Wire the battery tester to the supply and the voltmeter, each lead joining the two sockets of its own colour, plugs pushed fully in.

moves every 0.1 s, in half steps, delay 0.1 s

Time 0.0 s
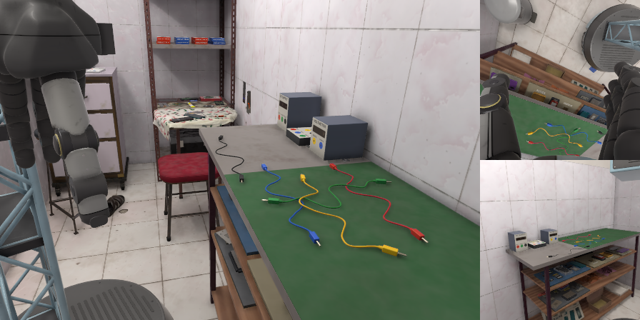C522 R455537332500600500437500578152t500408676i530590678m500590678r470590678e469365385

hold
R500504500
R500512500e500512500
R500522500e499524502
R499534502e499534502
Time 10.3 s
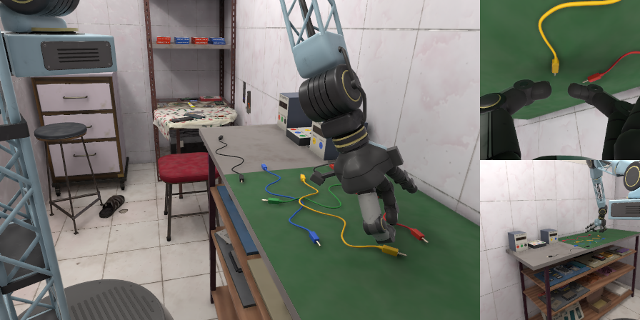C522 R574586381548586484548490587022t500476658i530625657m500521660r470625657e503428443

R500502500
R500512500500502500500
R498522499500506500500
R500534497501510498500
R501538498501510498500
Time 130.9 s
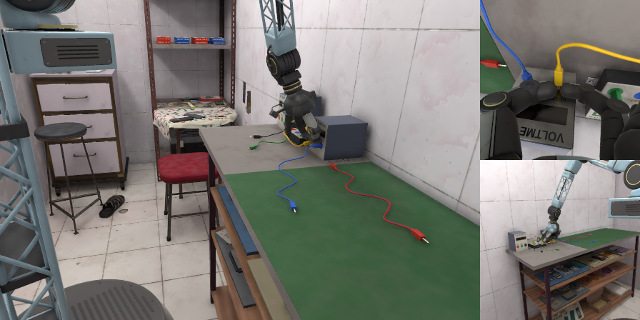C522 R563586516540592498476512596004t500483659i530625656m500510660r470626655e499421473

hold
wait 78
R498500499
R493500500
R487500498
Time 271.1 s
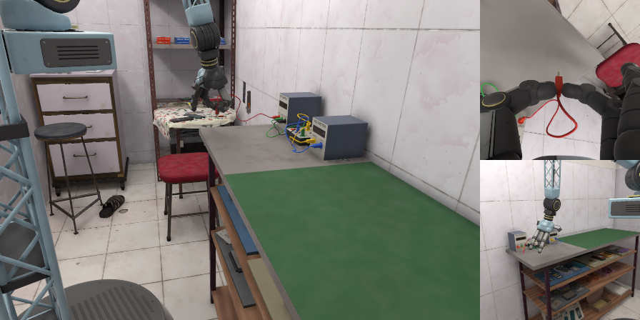C522 R482573563511595528418492557005t500483657i530599675m500512659r470595675e437397537

R566492489501446498500
R567494488501446498500
R567494488502446497500
R567496488504446498500
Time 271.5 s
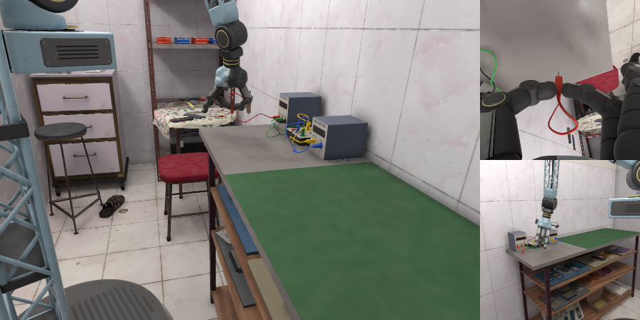C522 R496571561500595531402494518005t500483657i530599675m500512659r470595675e449400532

R568496489503446500500
R568496489503446500500
R567498491504446498500
R569498492504446498500
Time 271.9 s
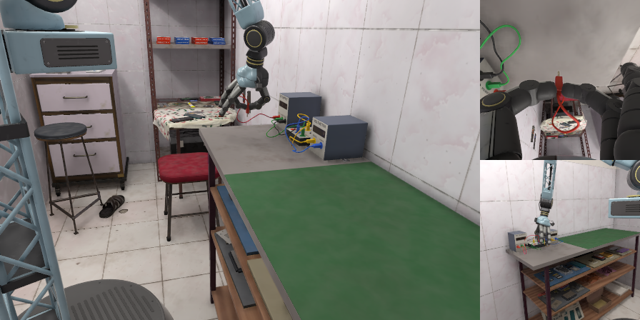C522 R511571559487594530403495476005t500483657i530599675m500512659r470595675e458407530

R570500493503446500500
R576502492503446500500
R583504493504450498500
R586508495503466500500
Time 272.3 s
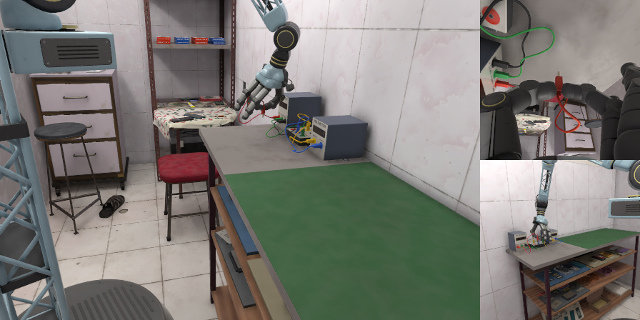C522 R526570558476594525421496439005t500483657i530599675m500512659r470595675e469417529

R584514501501482498500
R572518504501494498500
R558516506
R541512506
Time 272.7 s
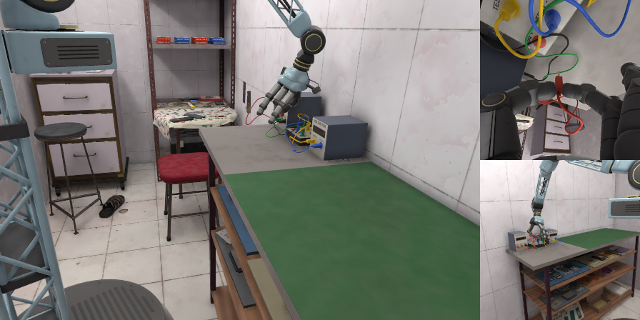C522 R544573557472594521433497426005t500483657i530599675m500512659r470595675e478430528

R529510504
R520506503
R512504501
hold
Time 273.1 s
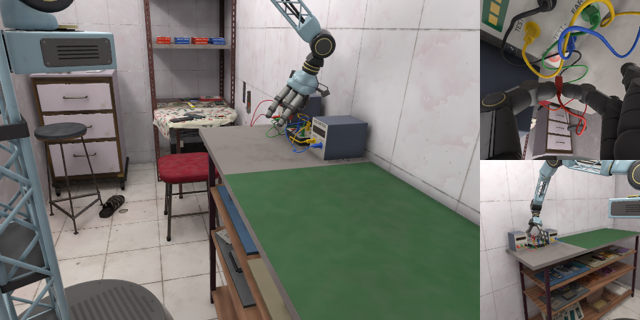C522 R551576558472594521433497426005t500483657i530599675m500512659r470595675e482437527

hold
hold
R502500501
hold
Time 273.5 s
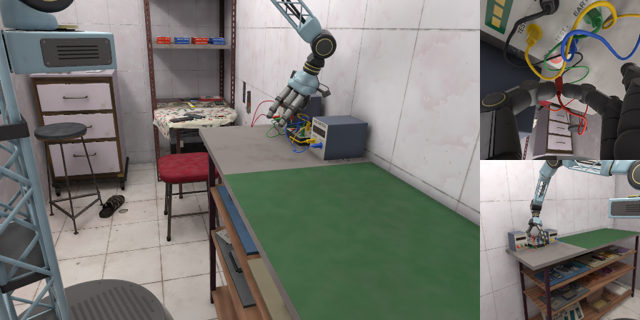C522 R552576559473594522433497426005t500483657i530599675m500512659r470595675e482437527

hold
R503506500498498499500
R507516498
R508522499
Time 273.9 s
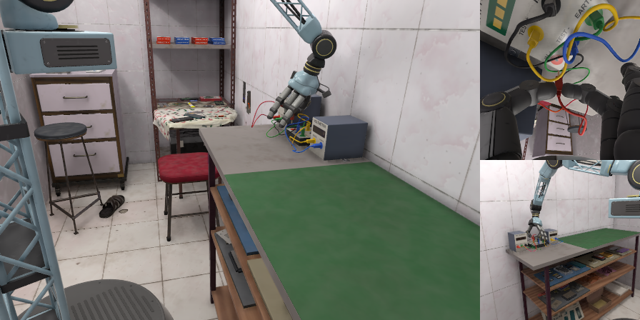C522 R552577559473594521433497426005t500483657i530599675m500512659r470595675e483438527

R507522498t500513493i500499500m500479487r500499501
R504516498
R504510498i500498500
R508506499i500497501
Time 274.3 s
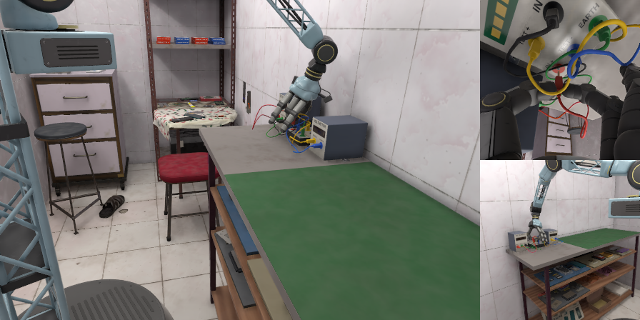C522 R554581558473594521433497426005t500483657i530597675m500512659r470595676e484442527

R513502500
R516500499
R518498499
R520498497
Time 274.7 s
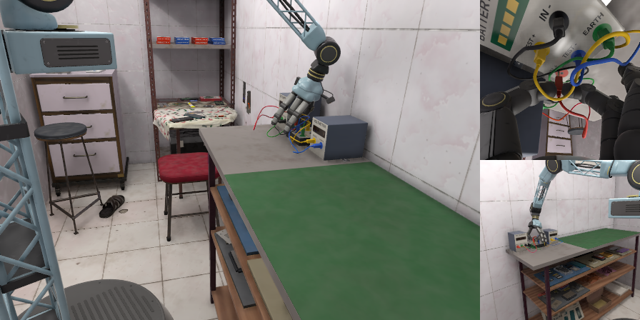C522 R557581558473594521433497426005t500483657i530595676m500512659r470594676e485444527

R520500497
hold
hold
R489496502
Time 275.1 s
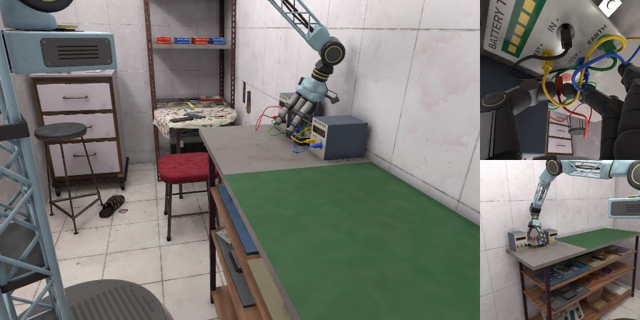C522 R560581558473594521433497426005t500483657i530595676m500512659r470594676e487447525

R477494500
R473494500
R474496501
hold
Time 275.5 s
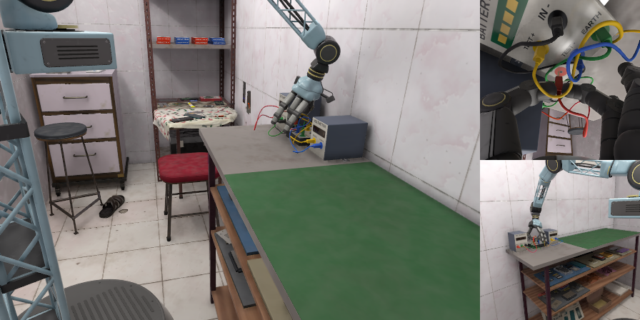C522 R555580558473594521433497426005t500483657i530595676m500512659r470594676e485443527

hold
R500500500
hold
hold
R500502500
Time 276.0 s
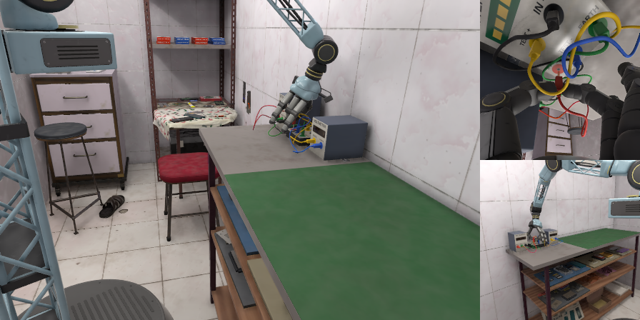C522 R554580558473594521433497426005t500483657i530595676m500512659r470594676e484442527

R500506500
R500510500
R500510500
R500508500
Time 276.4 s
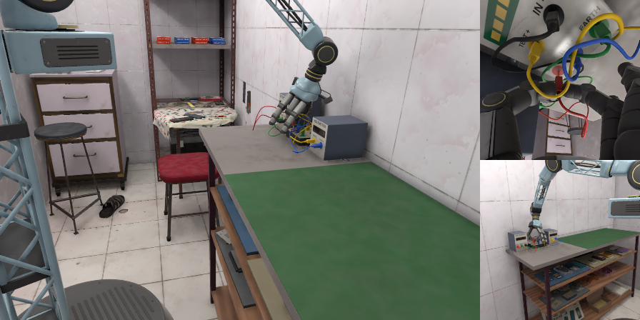C522 R554582558473594521433497426005t500483657i530595676m500512659r470594676e484443527

R500504500
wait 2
R500504500
R500506500
hold
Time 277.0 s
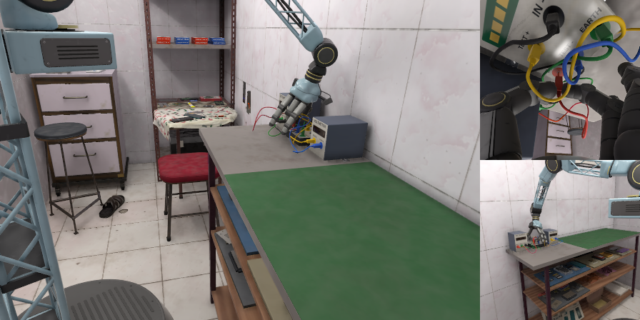C522 R554583558473594521433497426005t500483657i530595676m500512659r470594676e485444527

hold
R498510499
R497516500
R500516500
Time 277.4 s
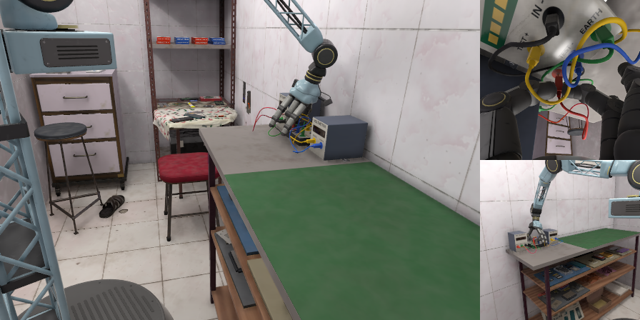C522 R554584558473594521433497426005t500483657i530595676m500512659r470594676e485444527

R500514500
R497514500
R493516502
R496516499
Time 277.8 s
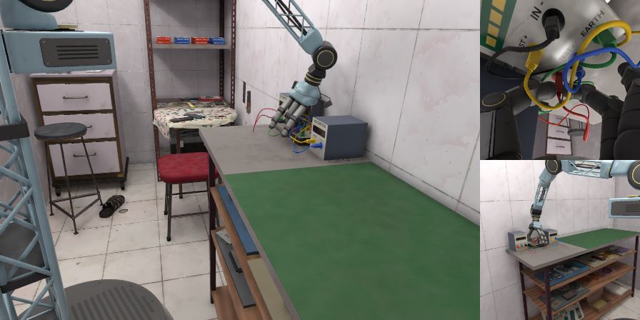C522 R554585558473594521433497426005t500483657i530595676m500512659r470594676e485445527

R498514499
R497514500
R496516505
R495520504
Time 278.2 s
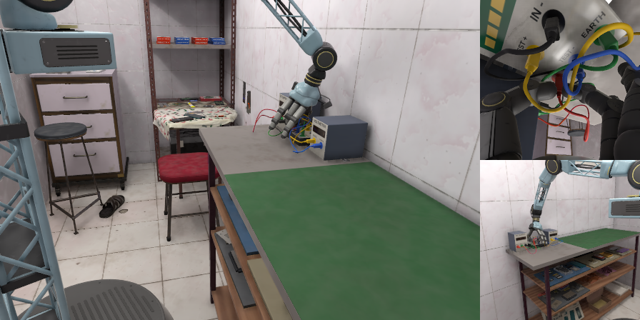C522 R554586558473594521433498426005t500483656i530595676m500512659r470594676e485446527

R496522502
hold
hold
R497510500t500512495m500479489r500501500
R498502499t500508497i500508496m500485493r500508496
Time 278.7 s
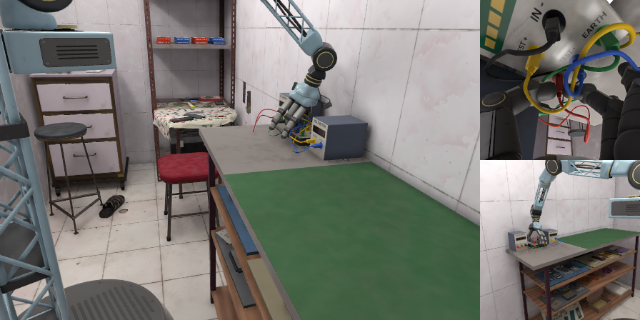C522 R554586558473594521433498426005t500484656i530595676m500512658r470594676e485447527

R500500500t500499500i500520489m500498499r500519489
Rt500494501i500520488m500508501r500524485
R499496502t500493502i500516489m500509502r500517489
R499490502t500493502i500514489m500509502r500513490
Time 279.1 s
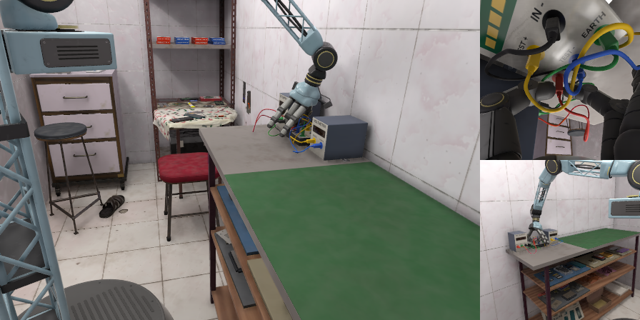C522 R554586558473594521433497426012t500480657i530613666m500516659r470615665e485446527

R500478500t500497501m500504501
R498470499m500501500
R500460500
R500452500r500501499e492466494
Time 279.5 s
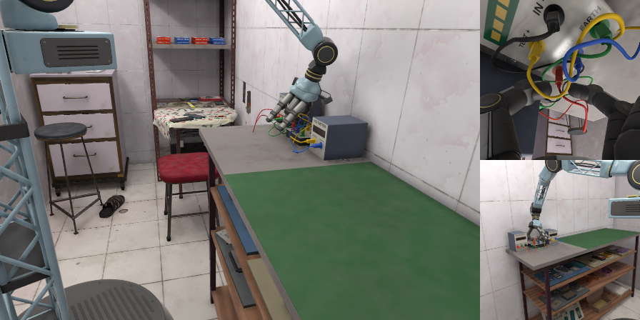C522 R554581558473594521433497426022t500476658i530625657m500522660r470624658e484443527

R500444500e492460491
R500436500
R496430499
R493428500
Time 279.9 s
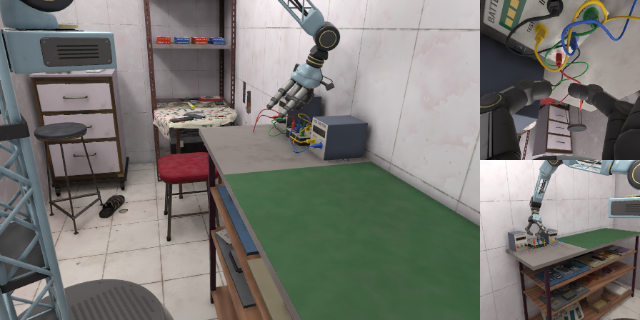C522 R554568558473594521433498426022t500476658i530625657m500522660r470624657e482434526

R485428496
R478434493
R469442492
R464452491
